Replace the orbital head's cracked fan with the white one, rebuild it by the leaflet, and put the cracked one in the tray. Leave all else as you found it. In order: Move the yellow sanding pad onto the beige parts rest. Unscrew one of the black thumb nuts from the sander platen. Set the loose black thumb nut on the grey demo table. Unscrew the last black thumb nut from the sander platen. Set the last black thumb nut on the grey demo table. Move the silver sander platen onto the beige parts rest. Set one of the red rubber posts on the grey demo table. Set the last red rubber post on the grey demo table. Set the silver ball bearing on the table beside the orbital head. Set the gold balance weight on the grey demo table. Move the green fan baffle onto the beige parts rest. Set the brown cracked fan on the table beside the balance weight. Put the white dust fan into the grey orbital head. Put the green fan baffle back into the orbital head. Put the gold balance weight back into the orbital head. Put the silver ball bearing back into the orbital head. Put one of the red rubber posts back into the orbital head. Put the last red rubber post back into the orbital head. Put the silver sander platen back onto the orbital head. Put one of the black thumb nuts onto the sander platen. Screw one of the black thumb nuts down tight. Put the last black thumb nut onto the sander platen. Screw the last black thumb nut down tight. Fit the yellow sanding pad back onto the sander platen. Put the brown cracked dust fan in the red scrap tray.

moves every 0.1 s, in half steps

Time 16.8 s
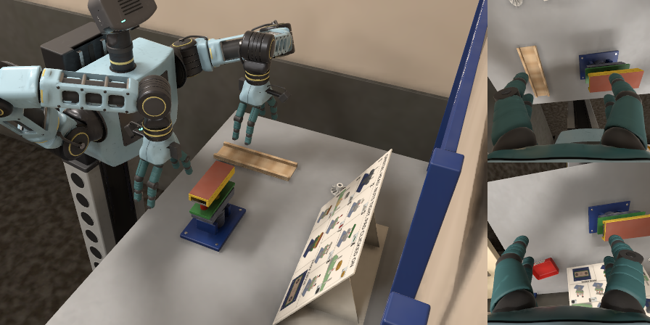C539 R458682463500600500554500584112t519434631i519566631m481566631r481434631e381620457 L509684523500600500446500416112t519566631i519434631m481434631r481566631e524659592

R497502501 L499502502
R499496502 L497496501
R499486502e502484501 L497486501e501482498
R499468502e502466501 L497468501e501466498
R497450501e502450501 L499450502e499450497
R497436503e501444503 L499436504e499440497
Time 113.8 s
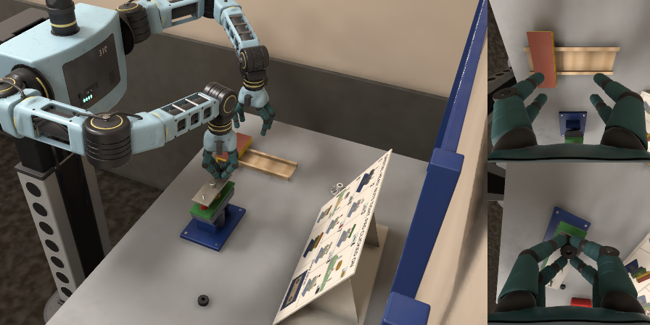C539 R487712511500600501599500490007t519488631i519511631m481511631r481489631e432649457 L508715568500600500590500457070t519543631i519457631m481457631r481543631e475646636

R498500499500644500500m500506501
R498500499501644498500
R498502499501644498500m500501500e502490501
R496502499500644500500
R496500499500644500500
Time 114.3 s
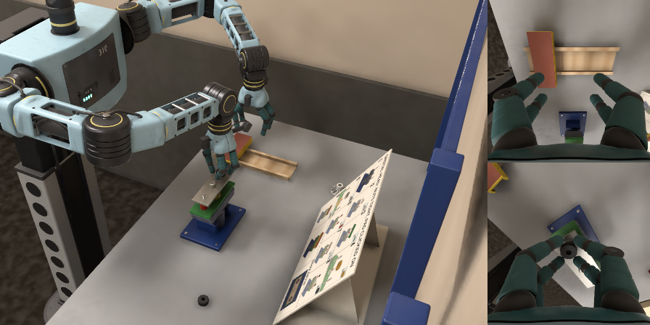C539 R487712511500600500545500411013t519485631i519515631m481515631r481486631e432648457 L508715568500600500590500457070t519543631i519457631m481457631r481543631e475645636

R496500499500644500500
R496500499500644500500
R496502499500644500500
R496502499500644500500
R496502499500644500500
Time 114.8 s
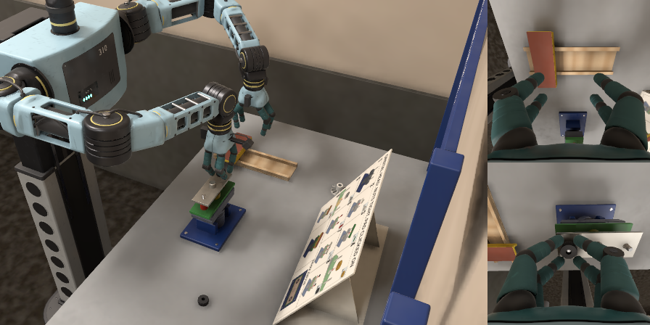C539 R487712511500600500448500414013t519485631i519515631m481515631r481486631e432648457 L508715568500600500590500457070t519543631i519457631m481457631r481543631e475645636

R498500499500644500500
R498500499500644500500
R498500499500644500500
R496502499500644500500
R496502499500644500500e503492505
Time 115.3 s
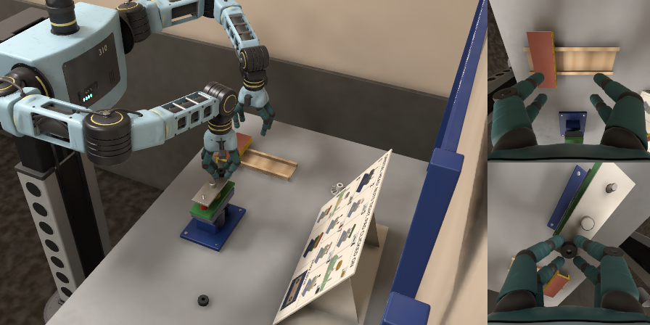C539 R487712511500600500400500498013t519485631i519515631m481515631r481486631e432648458 L508715568500600500590500457070t519543631i519457631m481457631r481543631e475645636

R496502499500644500500
R498500499500644500500
R498500499500644500500
R496500499500644500500
R496502499500644500500
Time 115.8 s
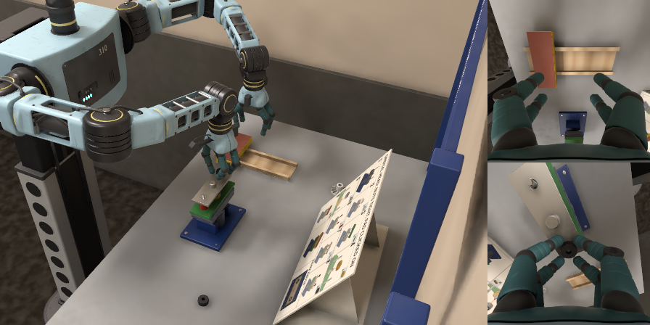C539 R487712511500600500445500583013t519485631i519515631m481515631r481486631e433646458 L508715568500600500590500457070t519543631i519457631m481457631r481543631e475645636

R496502499500644500500
R496502499500644500500
R496500499500644500500
R498500499501620498500e498490499
R498500499501578498500
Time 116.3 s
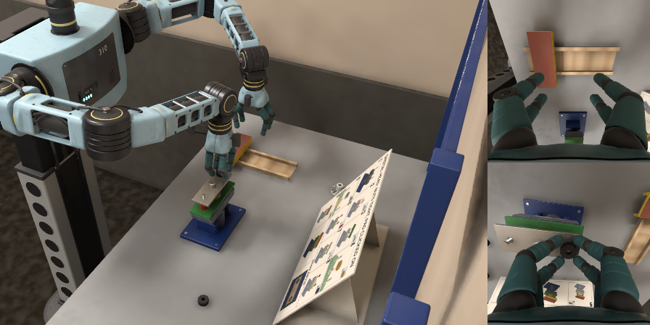C539 R487712511500600500536500593013t519485631i519515631m481515631r481486631e433646458 L508716568500600500590500457070t519543631i519457631m481457631r481543631e475645636

hold
hold
R496502499
hold
Rt500505500i500495500m500495500r500504500
R496502499502494501500
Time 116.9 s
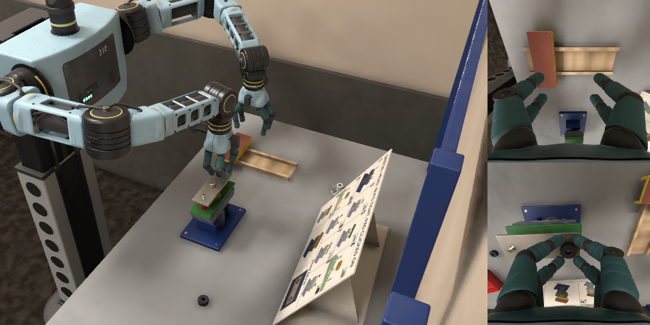C539 R487712511500600500545500589012t519486631i519514631m481514631r481486631e432645458 L508715568500600500590500457070t519543631i519457631m481457631r481543631e475645636

R496502499502488501500t500505500m500495500r500504500
R496502499500478500500t500506500i500495500m500495500r500504500
R496500499500464500500t500505500i500495500m500495500r500504500
R496500499500434500500t499505500m500495500r500504500
R498500499500402500500t499502499i500499499m500498499r500501499
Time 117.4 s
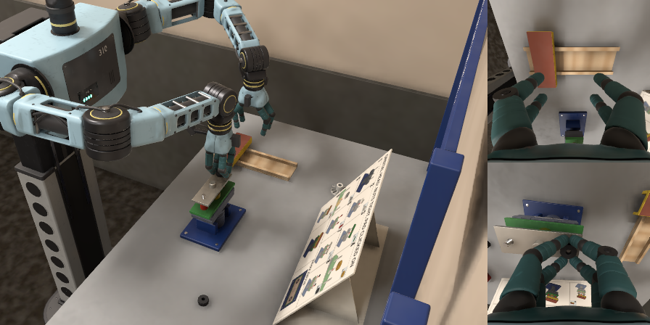C539 R487712511500600500527500596000t519493632i519508631m481508632r481491631e432645458 L508715568500600500590500457070t519543631i519457631m481457631r481543631e475645636

R498502499500378500500t500505497i500493497m500492496r500507497
R498502499500368500500t500509495i500487493m500487493r500513494
R496502499501364498500t500511494i500484492m500484491r500516492
R496500499501362498500m500485492
R496500499501362498500m500486493
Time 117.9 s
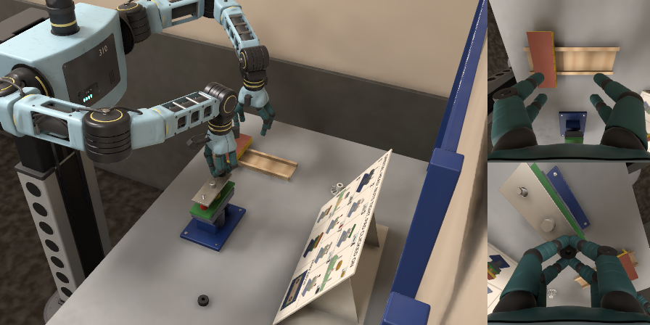C539 R487712511500600501442499581000t519495630i519507630m481505630r481494630e432646458 L508715568500600500590500457070t519543631i519457631m481457631r481543631e475646636

R496500499500362500500
R496502499500362500500
R498502499500362500500
R498502499501362498500
R498500499501362498500
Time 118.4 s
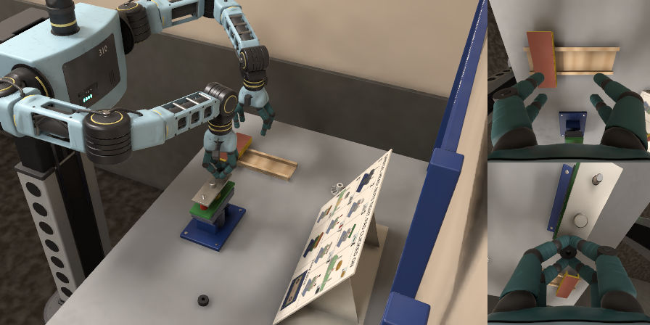C539 R487712511499600500400499498000t519496630i519507630m481505630r481494630e432647458 L508715568500600500590500457070t519543631i519457631m481457631r481543631e475646636

R496500499501362498500
R496500499501362498500
R496502499501362498500
R498502499501360498500
R498502499500360500500
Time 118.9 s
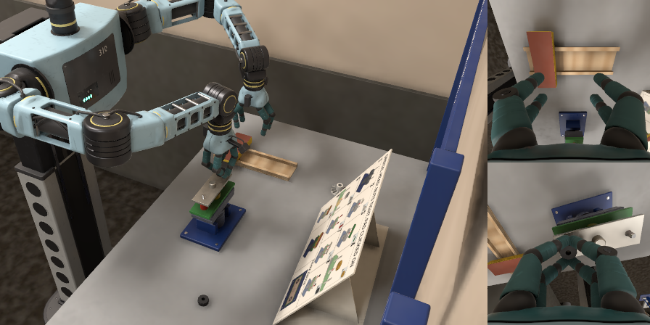C539 R487712511500600500445500417000t519496630i519507630m481505630r481494630e432648457 L508715568500600500590500457070t519543631i519457631m481457631r481543631e475646636

R496500499500362500500
R496500501500362500500
R496500501501362498500
R496502501501362498500
R496502499501362498500
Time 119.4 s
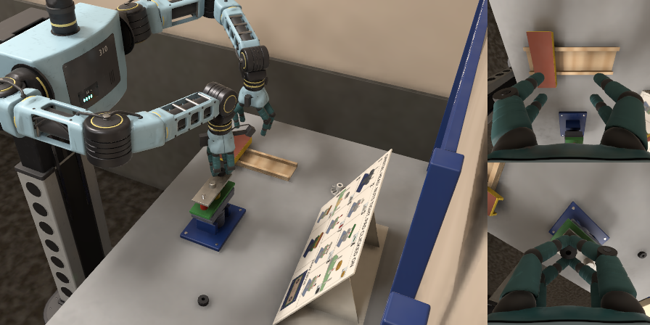C539 R487712511500600500537500407000t519496630i519507630m481505630r481494630e432649457 L508716568500600500590500457070t519543631i519457631m481457631r481543631e475646636

R496502499500362500500
R496500499500368500500
R496500501500404500500
hold
hold
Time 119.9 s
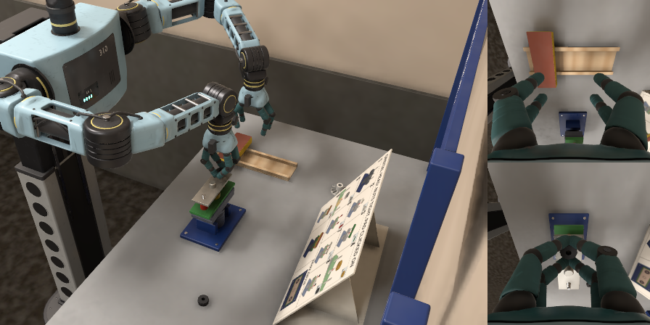C539 R487712511500600500592500461000t519496630i519507630m481505630r481494630e432649457 L508716568500600500590500457070t519543631i519457631m481457631r481543631e475645636

R496502499500494500500
hold
hold
hold
R496500499t499507497i500488494m500489494r500510495
R496498499t499496500i500499498m500500498r500499499
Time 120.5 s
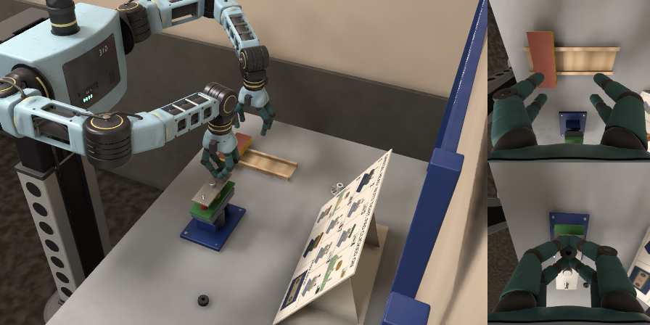C539 R487712511500600500593500463000t519496630i519507630m481505630r481494630e432649457 L508715568500600500590500457070t519543631i519457631m481457631r481543631e475645636

Rt499485501i500512500m500513501r500487501
R496496499500502500500t500482501i500517501m500518501r500483501
R496488501500516500500t500485501
R494482500500536500500r500491501
R489484503500572500500
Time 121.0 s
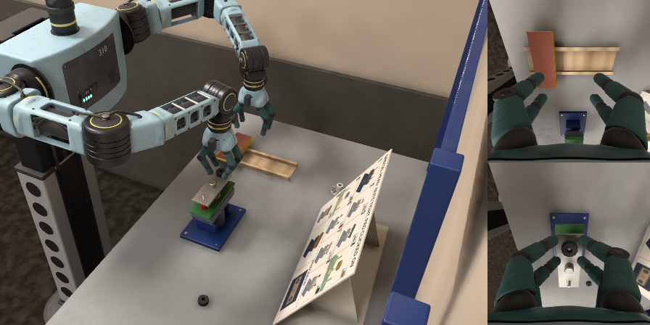C539 R486711511500600500590500456028t519477631i519522631m481522631r481478631e432648457 L508715568500600500590500457070t519543631i519457631m481457631r481543631e475645636

R485490501500606500500
R482496503500632500500e499486497
R482498503500642500500
R482500504500646500500
R484504503500642500500
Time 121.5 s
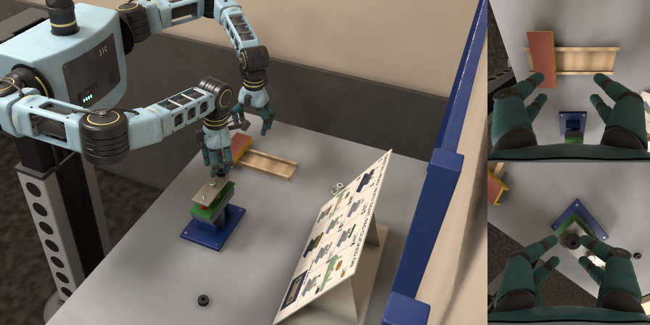C539 R484709512500600500526500404031t519476631i519523631m481524631r481477631e431646456 L508715568500600500590500457070t519543631i519457631m481457631r481543631e475646636

R486514504500612500500
R489524501500576500500
R492522499500540500500
hold
hold
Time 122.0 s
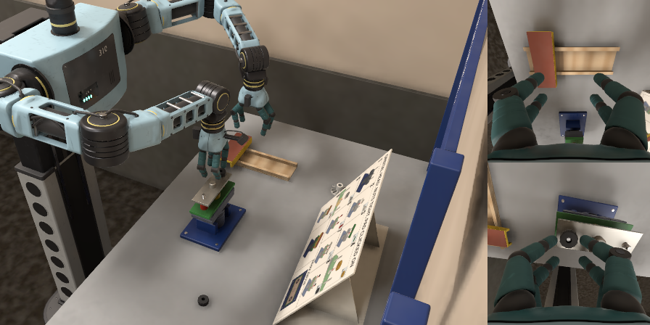C539 R482712512500600500473500404031t519476631i519523631m481524631r481477631e431647455 L508715568500600500590500457070t519543631i519457631m481457631r481543631e475646636

hold
hold
Rt500506500i500494500m500494500r500506500 Lt500496500i500504500m500504500r500496500
Rt500503500i500498500m500498500r500502500 Lt500495500i500506500m500506500r500494500
Rt500505498i500492498m500492498r500508498 Li500504500m500504500r500496500
Rt500501500i500499500m500495500r500505500 Lt500495500i500506500m500506500r500494500
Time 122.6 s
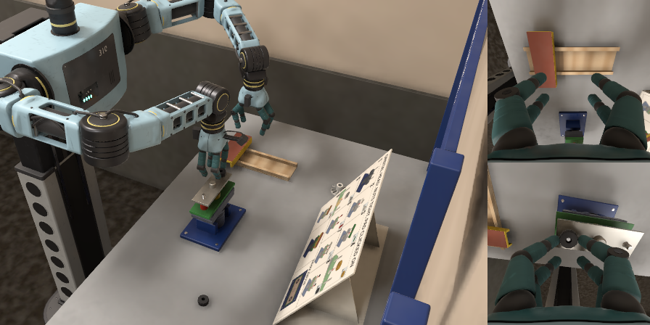C539 R482712512500600500473500404025t519480631i519521631m481520631r481480631e431647455 L508715568500600500590500457062t519539631i519461631m481461631r481539631e475646636

Lt500500501i500500499m500499500r500501500
Rt500499501m500497501r500503501 Li500499500m500499500r500501500
Rm500496501r500503501 Lt500502500i500498500
Rt500504499i500495499m500497499r500504499 Lm500499500
Rt500508497i500489496m500492496r500509496
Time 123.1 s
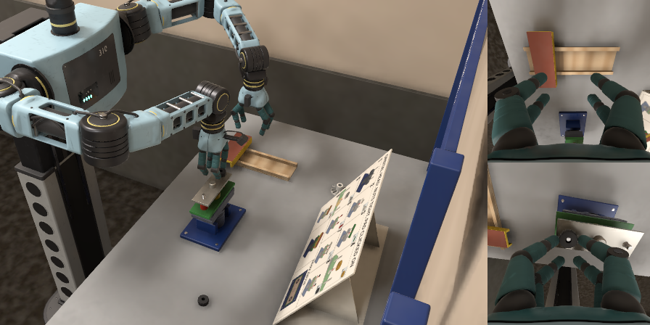C539 R482712512500600500473500404025t519479632i519520631m481514631r481486631e431647455 L508715568500600500590500457062t519539631i519461631m481461631r481539631e475646636

Rt500512496i500483494m500487494r500514493
Ri500483493m500488494
Rt500511497i500483494r500509496
R496498499500498500500m500493497
R496498499500484500500i500483494
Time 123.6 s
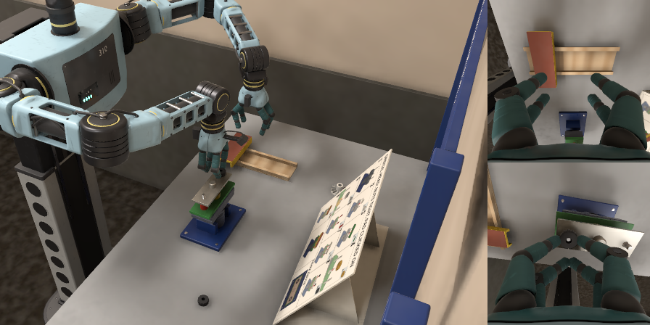C539 R482712512500600500473500404020t519482631i519519631m481507627r481495627e431647455 L508715568500600500590500457062t519539631i519461631m481461631r481539631e475646636

R496498494500470500500
R496500492500458500500
R497500491500452500500
R497500491500450500500
R497496491500452500500
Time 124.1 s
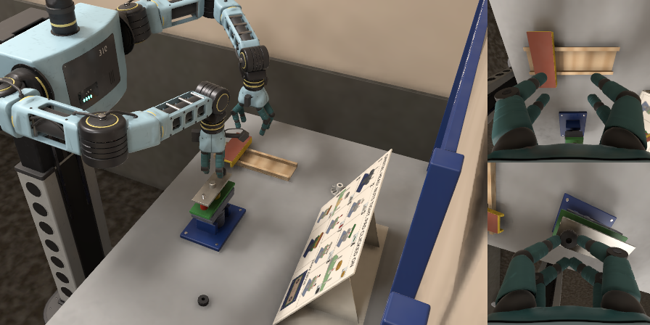C539 R482712511500600500500500400020t519482631i519519631m481507628r481495627e431647455 L508715568500600500590500457062t519539631i519461631m481461631r481539631e475646636

R496480492501466498500
R496462494 L495500496
R492448485 L490496480
R487444468500498500500 L480488458
R475454437 L468480426
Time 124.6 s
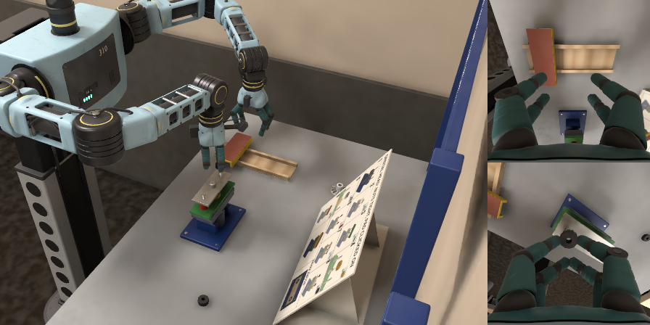C539 R481704509501600500515500401020t519482631i519519631m481507628r481495627e429644452 L507715566500600500590500457062t519539631i519461631m481461631r481539631e476645634

R462472405 L458472398
R453488381 L450466378e545474410
R449498369 L445464368
R447506367499498502500 L441464367500498500500
R447516368 L441468367
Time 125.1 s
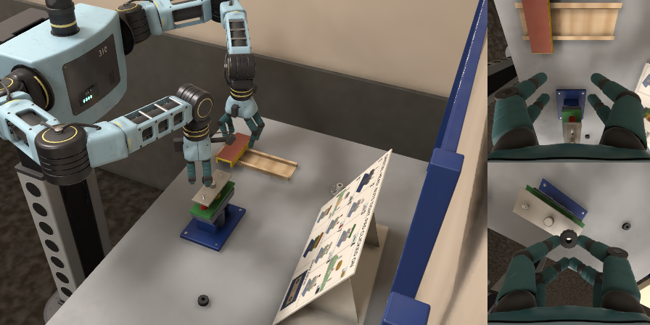C539 R473701487501600501515501401020t519482631i519519631m481507628r481495627e415643436 L499708542500600501590500457062t519539631i519461631m481461631r481539631e485641617

R449536374e410510436 L442474365
R452556379 L441482362
R455578388 L441490362
R460592398 L442498365
R461602407 L447510379
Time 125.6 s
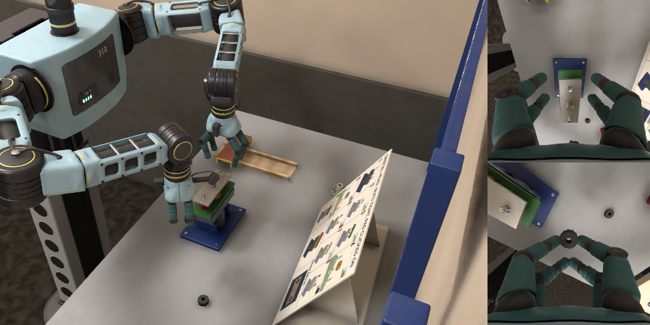C539 R465712462500600501516501401020t519482631i519519631m481507628r481495627e398647425 L488704515500600501591500458062t519539631i519461631m481461631r481539631e488639590

R462606411 L456524399
R465606417498498499500 L470542433e486516428
R468602424 L481556462
R475594441 L492562485
R482584460 L499558497
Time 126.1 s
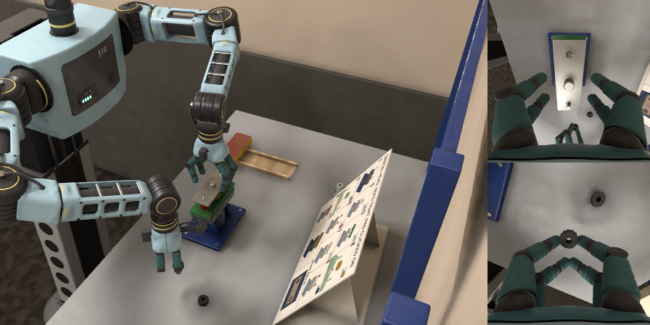C539 R458733445500600501517501401020t519482631i519519631m481507628r481495627e390654422 L482712500500600501591500458062t519539631i519461631m481461631r481539631e486643575

R489576477 L501540503
R494572487
R497564497
R497554501
R497536501
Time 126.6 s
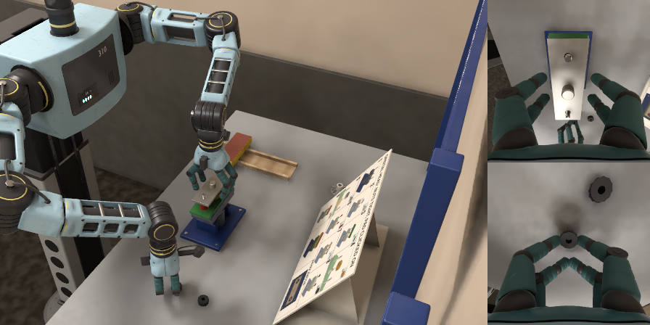C539 R457747442500600500517501401020t519482631i519519631m481507628r481495627e391660423 L482717500500600500591500458062t519539631i519461631m481461631r481539631e486645574

hold
hold
R499502504
hold
hold
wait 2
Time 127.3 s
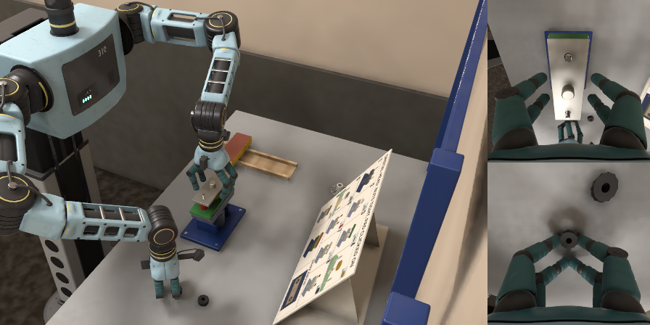C539 R457749442500600500517500401020t519482631i519519631m481507628r481495627e391661423 L482717500500600500591500458062t519539631i519461631m481461631r481539631e486645575

L500502506
hold
hold
hold
hold
Rt500508497i500487496m500495498r500505498 Lt500494500i500506500m500506500r500494500
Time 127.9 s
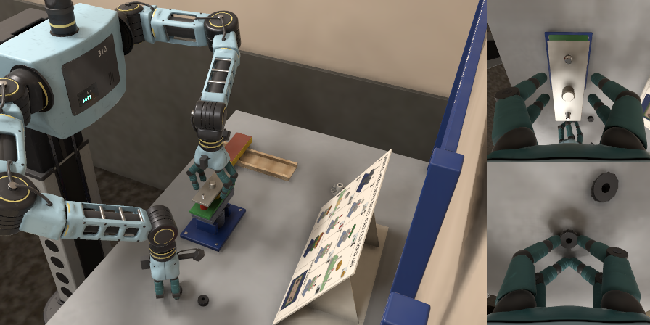C539 R457749442500600500517500401020t519482631i519519631m481507628r481495627e391661423 L482717500500600500591500458062t519539631i519461631m481461631r481539631e486645575

Rt500503499i500495499m500498499r500502499 Lt500488500i500512500m500512500r500488500
Rt500499500i500501500m500501500r500499500 Lt500488500i500512500m500512500r500488500
Rt500497500i500503500m500503500r500497500 Li500508500m500508500r500492500
Rt500495500i500505500m500505500r500495500 Lt500496499i500508498m500508498r500492498
Rt500494500i500506500m500511502r500488502 Lt500488497i500520495m500520495r500482495
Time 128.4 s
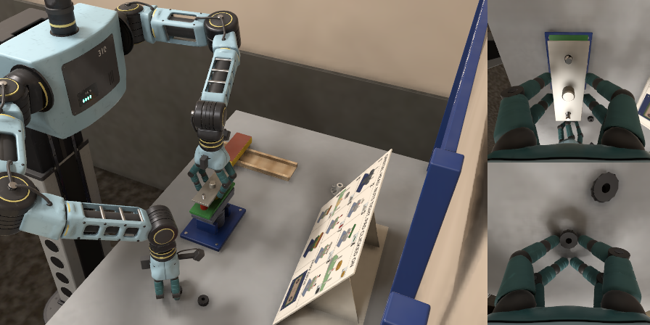C539 R457749442500600500517500401027t519478631i519522631m481510628r481491628e391661423 L482717500500600500591500458044t519530631i519469631m481470631r481530631e486645575

Rt500494500i500507500m500512503r500487503 Lt500481494i500530489m500530489r500471490
Rt500495500i500507500m500511503r500488503 Li500529490m500529490
R499498502 L499498504
R499480502m500504501 L499480504
R499456504t500502500i500497500m500498500r500502500 L499460504
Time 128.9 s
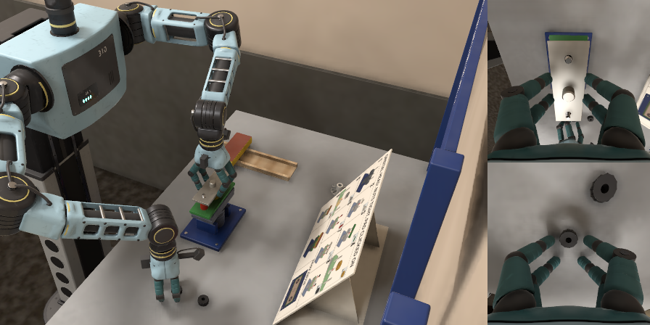C539 R457748442500600500517500401040t519473631i519529631m481522631r481478631e391660423 L482716501500600500591500458042t519529630i519471631m481471631r481529631e486645575

R501428511500498500500t500510498i500484497m500487496r500513496e490468492 L499442504
R505406523500496500500t500503500i500496500m500502500r500498500e498456493 L500432506
R515396545500488500500t500503499i500495499m500498499r500502499e509460499 L506434519
R522394566499482502500t500497501i500503501m500508502r500492502e526462504 L517440537
R529396583499476502500e542466512 L532458568
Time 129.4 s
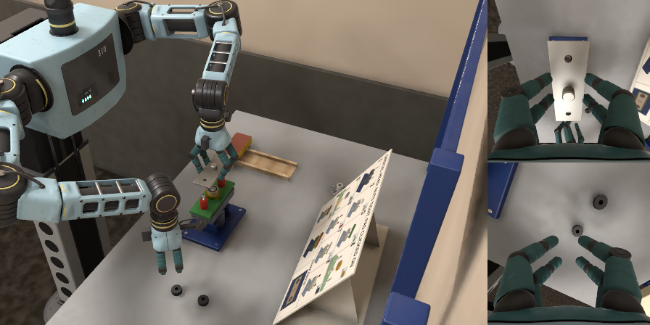C539 R459729449501600500523500403028t519477630i519522630m481520630r481480630e390653422 L483703504500600500590500457042t519528630i519471631m481471631r481529631e486639579

R532400593499474502500i500502501e554464516 L544478597
R533402597500472500500 L554492617
R532406601500472500500 L559500627
R535412604500470500500 L561508628
R535428609500468500500 L559518627
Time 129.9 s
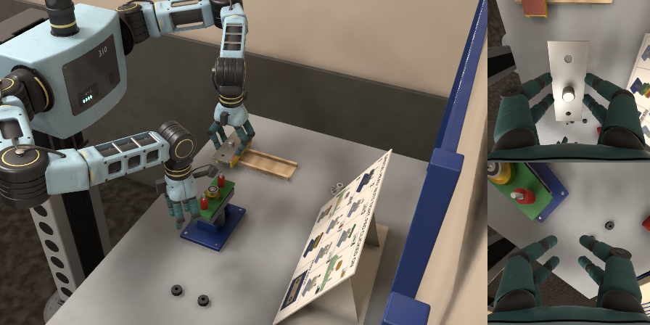C539 R467709469501600500542499409031t519476631i519523631m481523631r481477631e401646426 L495701527500600499591499457042t519528630i519471631m481471631r481529631e488638600

R535456609502468501500 L556538622
R534488602502468501500 L554558617502502501500e480520592
R524520580502476501500 L550576609
R516544552 L547586600
R508558526 L544592597
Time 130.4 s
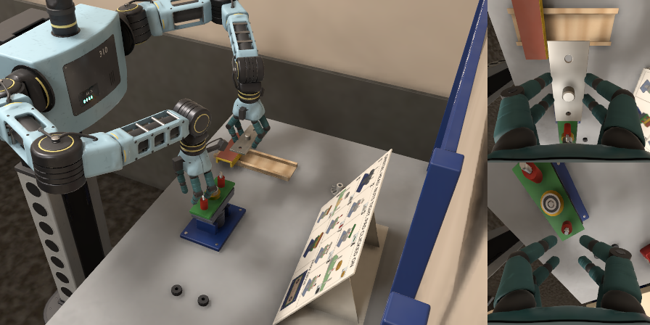C539 R472709486500600500557500418031t519476631i519523631m481523631r481477631e415646435 L506714549500600500590500457042t519528630i519471631m481471631r481529631e484643620

R501566511e515520511 L542594594
R497562503 L540594589
R496554501 L536592582
R496536499 L527586564
L518578546
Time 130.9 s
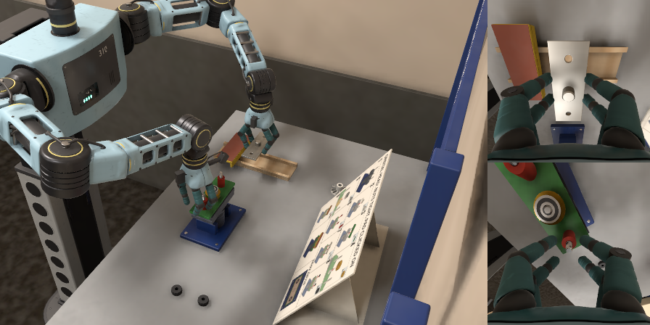C539 R473720487500600500557500418031t519476631i519523631m481523631r481477631e416650436 L513733566499600500590501457042t519528630i519471631m481471631r481529631e480650628

L510572527
L504568514
L501562504
L497552501
L497534501
